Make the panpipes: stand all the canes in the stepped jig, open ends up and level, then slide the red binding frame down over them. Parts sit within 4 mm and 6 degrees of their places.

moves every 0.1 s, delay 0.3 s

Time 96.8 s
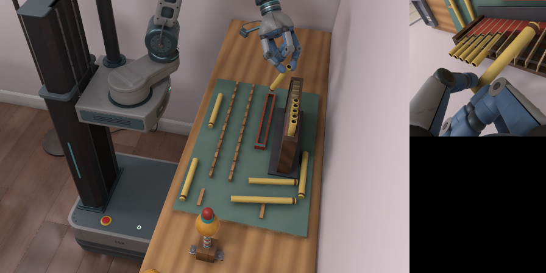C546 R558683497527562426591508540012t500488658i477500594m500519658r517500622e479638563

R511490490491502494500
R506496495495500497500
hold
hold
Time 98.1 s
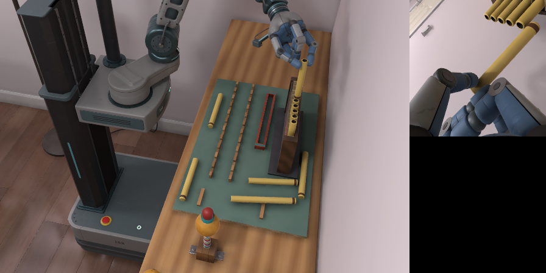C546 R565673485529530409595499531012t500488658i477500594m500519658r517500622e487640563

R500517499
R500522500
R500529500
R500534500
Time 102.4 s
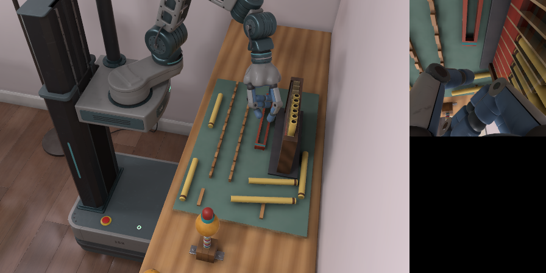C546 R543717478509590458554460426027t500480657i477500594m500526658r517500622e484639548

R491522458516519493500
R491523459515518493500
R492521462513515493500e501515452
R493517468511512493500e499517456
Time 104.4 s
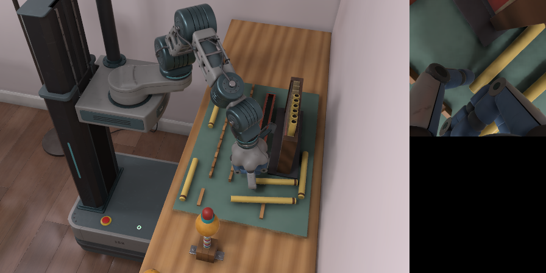C546 R535745443517599500496500400027t500480657i477500594m500526658r517500622e492652501

Rt500508500m500492500
Rm500492501
Rt500507500
Rm500492500
Rt500503499m500490498
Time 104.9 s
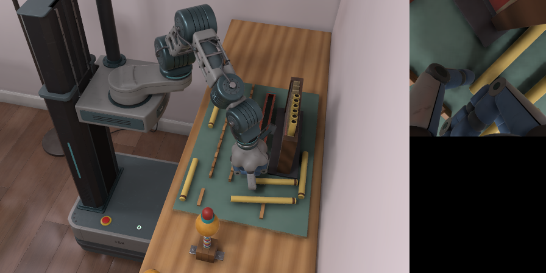C546 R535746443517599500496500400025t500481658i477500594m500525658r517500622e493652501

Rt500504499m500488497
Rt500506498m500487494
Rt500507498m500490495
Rt500508496m500495496
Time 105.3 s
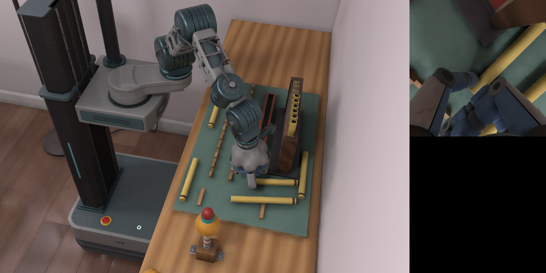C546 R535745442517599499496500400014t500487658i477500594m500520660r517500622e492652501

Rt500509495m500498497
Rt500509494m500499497
Rm500497497
Rt500505496m500492495
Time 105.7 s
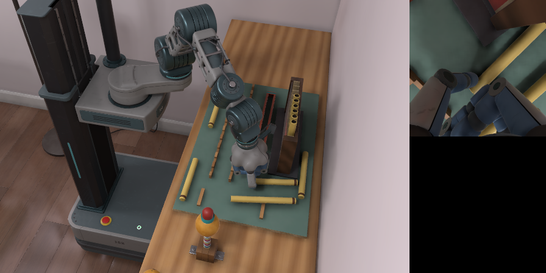C546 R535745443517599499496500400012t500488658i477500594m500520659r517500622e492652501

R500498500t500502499m500487494
R500493501
R501484499498499499500
R502474493493497499500
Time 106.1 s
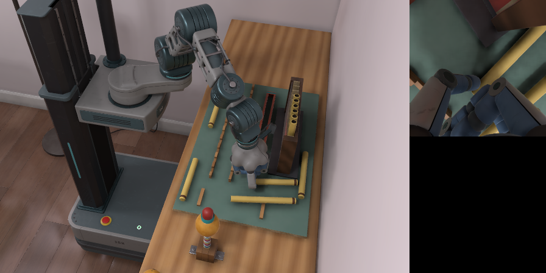C546 R535745443517599500496500400012t500492655i477500594m500523658r517500622e492652501

R506463488487494499500
R511454488481491499500
R517449491477488500500
R520447495475486501500
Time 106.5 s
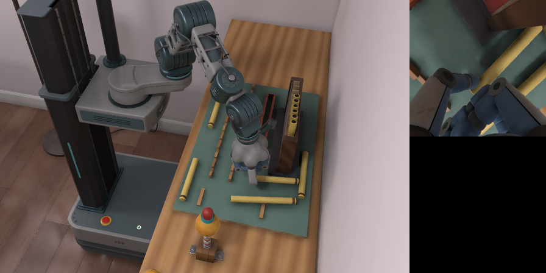C546 R536737441518598493499494400012t500489657i477500594m500520657r517500622e491649506

R522447500474485502500
R522449507474484504500
R523452514474482506500
R522456520474482509500
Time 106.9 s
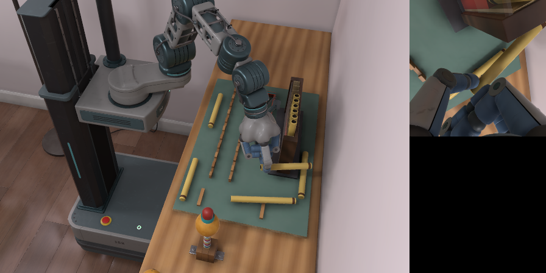C546 R543715437522591466516462409012t500489657i477500594m500520657r517500622e490643521

R521461526475482511500
R520466532476481513500
R518470536476481515500
R516472538476482516500
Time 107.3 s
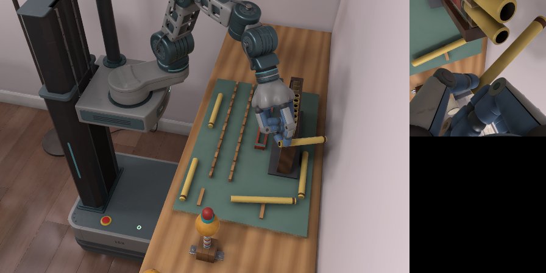C546 R552695442527576441542435436012t500489657i477500594m500520657r517500622e488640537

R515474541477484518500
R514475542477485518500
R513478542476485519500
R511479542476486520500
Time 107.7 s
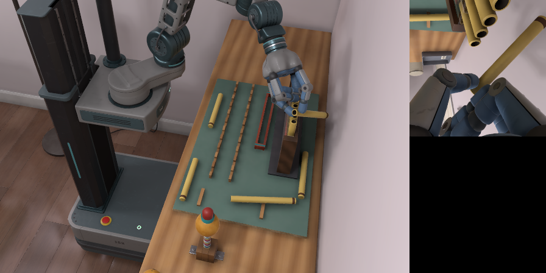C546 R559683455531561427566431471012t500489657i477500594m500520657r517500622e485639547

R509481541475487521500e498504525
R506484540475489522500
R502487536476491521500
R501491529479493520500
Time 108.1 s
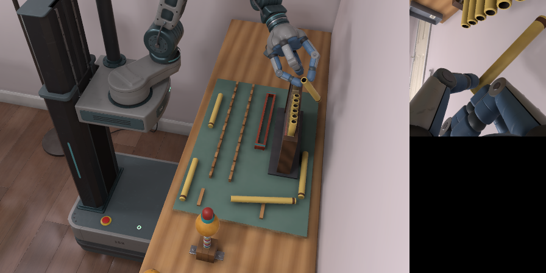C546 R564673473534542416585449509012t500489657i477500594m500520657r517500622e482639558

R500495520484496516500
R499498512489498511500
R499500505494499506500
R500500501498500503500
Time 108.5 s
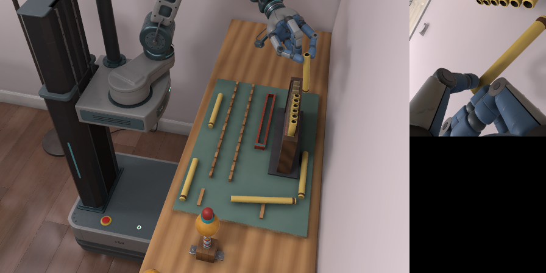C546 R566666488537523410593485534012t500489657i477500594m500520657r517500622e481640566

hold
hold
hold
hold
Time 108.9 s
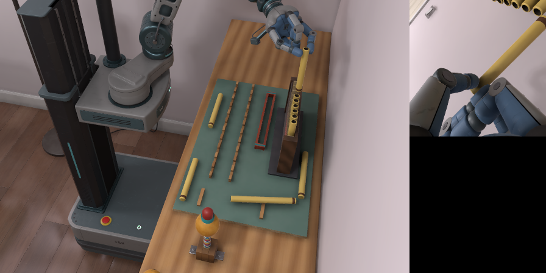C546 R565666491537517409593499537012t500489657i477500594m500520657r517500622e482641568

hold
R500506500501500501500
R500513500502500501500
R500522500502500501500
R500528500
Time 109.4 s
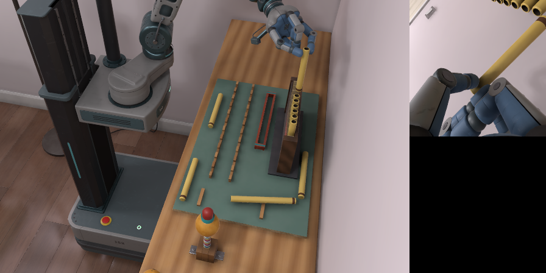C546 R566666491537518409593499537012t500489657i477500594m500520657r517500622e482641568

R500525500
R500519500
R500518500
R500521500
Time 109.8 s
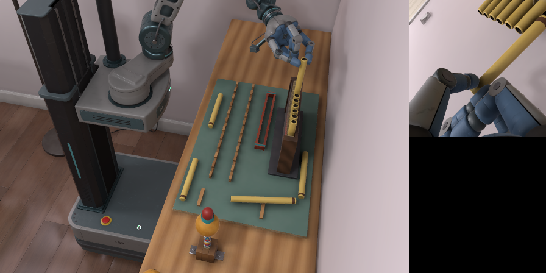C546 R566677491536520409593500537012t500489657i477500594m500520657r517500622e484642568

R500529500
R500535500
R500538500
R500537500
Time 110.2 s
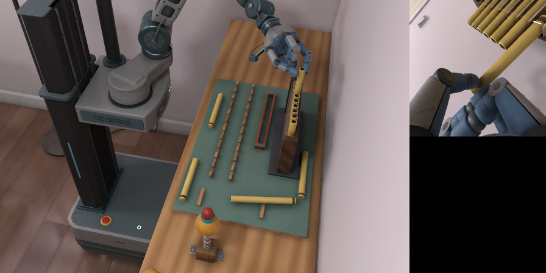C546 R566684491536520409593499537012t500489657i477500594m500520657r517500622e487643568

R500529500
R500519499
R500509499
hold
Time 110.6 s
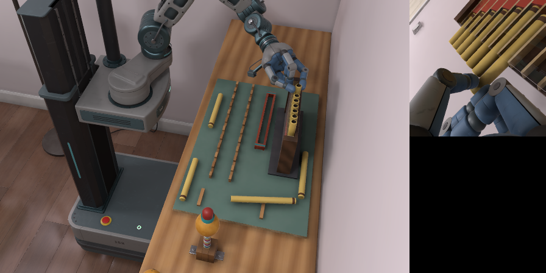C546 R566701491536520409593500537012t500489657i477500594m500520657r517500622e495649568

R500500500
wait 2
Rt500488499m500508499
Rt500489498
Rt500489498
Rt500495500m500506500
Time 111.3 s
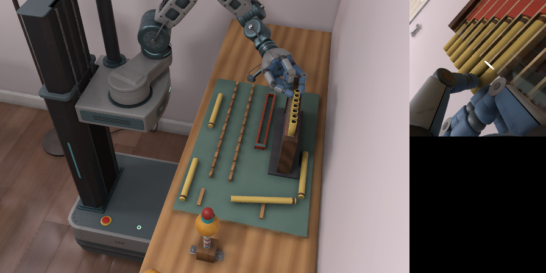C546 R566703491536520409593500537012t500489657i477500594m500520657r517500622e496650568

Rt500500502m500501501
Rt500502502
Rt500503502m500498501
hold
